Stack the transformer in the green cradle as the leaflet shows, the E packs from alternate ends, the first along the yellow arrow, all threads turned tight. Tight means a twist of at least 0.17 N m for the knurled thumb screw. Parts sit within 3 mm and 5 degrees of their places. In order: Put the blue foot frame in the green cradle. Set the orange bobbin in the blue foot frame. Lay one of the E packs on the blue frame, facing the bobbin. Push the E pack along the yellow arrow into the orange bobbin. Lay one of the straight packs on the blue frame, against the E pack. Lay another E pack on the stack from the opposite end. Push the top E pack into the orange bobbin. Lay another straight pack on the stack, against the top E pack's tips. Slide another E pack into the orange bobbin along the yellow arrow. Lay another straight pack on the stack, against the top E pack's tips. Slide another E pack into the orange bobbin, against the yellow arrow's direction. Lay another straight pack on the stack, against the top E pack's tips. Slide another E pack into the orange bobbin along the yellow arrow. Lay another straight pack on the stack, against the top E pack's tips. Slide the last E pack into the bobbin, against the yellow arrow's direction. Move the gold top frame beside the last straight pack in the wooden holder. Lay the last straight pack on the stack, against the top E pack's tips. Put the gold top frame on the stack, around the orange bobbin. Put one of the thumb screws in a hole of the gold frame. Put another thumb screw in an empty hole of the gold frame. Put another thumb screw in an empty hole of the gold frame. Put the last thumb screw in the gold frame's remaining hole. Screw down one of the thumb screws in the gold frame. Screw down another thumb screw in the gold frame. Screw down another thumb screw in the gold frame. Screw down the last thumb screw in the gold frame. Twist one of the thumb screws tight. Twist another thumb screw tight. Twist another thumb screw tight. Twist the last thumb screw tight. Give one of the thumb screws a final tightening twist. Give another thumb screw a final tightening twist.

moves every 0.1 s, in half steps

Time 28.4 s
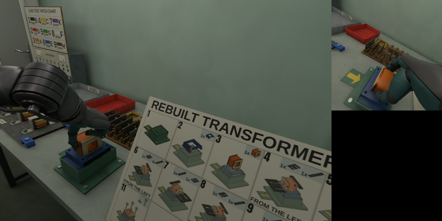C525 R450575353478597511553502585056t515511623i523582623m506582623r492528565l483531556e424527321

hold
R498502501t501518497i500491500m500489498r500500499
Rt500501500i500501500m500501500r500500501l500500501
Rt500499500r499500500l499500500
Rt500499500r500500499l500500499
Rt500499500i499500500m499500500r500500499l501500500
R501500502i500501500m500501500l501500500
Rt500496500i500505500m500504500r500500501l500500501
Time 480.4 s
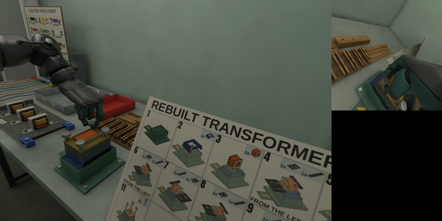C525 R447568366500600499598500480013t503533620i525559622m505563623r492529565l483531556e407517346

Rt502499500i499501500
Rt502495500i500505501m500504499r501500500
Rt507492501i499511501m501508499r500500503l500500505
Rt509492501i499512501m501510499r499501510l500499507
Rt508496501i499507500m501506500l499501508
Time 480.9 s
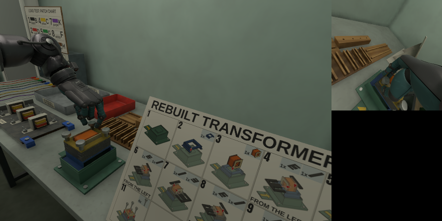C525 R447568367500600499598500480029t510526621i524568623m506571623r492529568l483530560e407517347

Rm501500500l500501505
Rm500497500r499502505l500502507
R502498499500488500500i500499500l500501506
R502494499500466500500r500501503l500501502
R502494496500440500500t501500500l500501502
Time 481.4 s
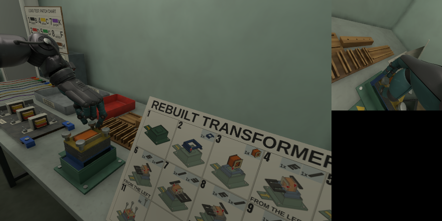C525 R447567367500600499600500492030t514525622i524570623m506570623r491531578l482532569e407516343

R501496494501414502500l500501502
R501496494501398502500
R502498496502394499500
R503502498503406501500l500500501
R503504498503428501500
